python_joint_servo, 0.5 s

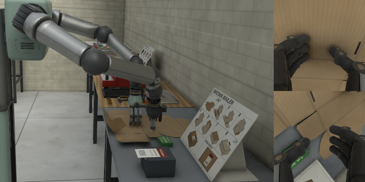R joints 62 41 -78 72 -52 6 44, 630 -172 878, 19 51 -84, 28 79 55, 38, tips 0 -28 145, 23 28 147, 0 28 147, -23 28 147. L joints 78 4 -114 61 -62 1 59, 567 36 820, 0 -1 -100, 0 100 0, 42, tips 0 29 145, 23 -30 147, 0 -31 147, -23 -30 147. Torso joints 829. Base. Camera 252 -1653 1415, 18 95 -24, 98 -17 5
right.servo_j([1.074, 0.715, -1.369, 1.261, -0.908, 0.101, 0.770])
right.gripper.move(0.038)
right.move_thumb(0.000, -0.028, 0.145)
right.move_index(0.023, 0.028, 0.147)
right.move_middle(0.000, 0.028, 0.147)
right.move_ring(-0.023, 0.028, 0.147)
left.servo_j([1.364, 0.076, -1.994, 1.062, -1.082, 0.024, 1.032])
left.gripper.move(0.042)
left.move_thumb(0.000, 0.029, 0.145)
left.move_index(0.023, -0.030, 0.147)
left.move_middle(0.000, -0.031, 0.147)
left.move_ring(-0.023, -0.030, 0.147)
torso.move(0.829)
base.move(0.000, 0.000, 0.000)

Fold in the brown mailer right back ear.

right.servo_j([1.126, 0.658, -1.445, 1.183, -0.954, 0.071, 0.776])
right.gripper.move(0.040)
right.move_thumb(0.000, -0.029, 0.145)
right.move_index(0.023, 0.027, 0.147)
right.move_middle(0.000, 0.027, 0.147)
right.move_ring(-0.023, 0.027, 0.147)
left.servo_j([1.330, 0.039, -2.018, 1.003, -1.077, 0.024, 1.031])
left.gripper.move(0.048)
left.move_thumb(0.000, 0.028, 0.145)
left.move_index(0.023, -0.043, 0.150)
left.move_middle(0.000, -0.037, 0.149)
left.move_ring(-0.023, -0.032, 0.148)
torso.move(0.828)
